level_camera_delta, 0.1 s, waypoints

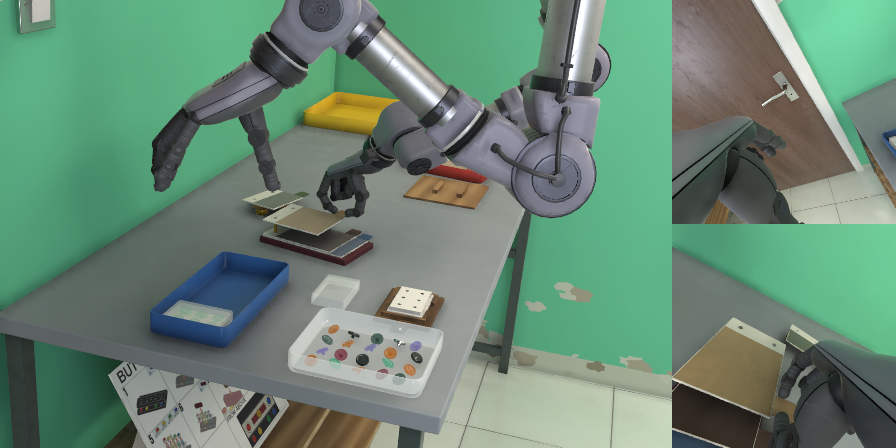R 47 580 1592, -4 100 -3, -77 -1 64, 8, tips 15 29 109, 22 59 110, 5 45 63, -12 43 56, -28 40 51. L -110 309 945, 0 100 0, 100 0 0, 96, tips 15 12 123, 26 -105 124, 5 -106 125, -16 -106 122, -40 -102 103. Base. Camera 626, 2 35 94, 100 -6 0

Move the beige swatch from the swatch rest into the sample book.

R502501500500500500492t503516493i499485491m500500500r500500501l500500500 L500500500 B500500500
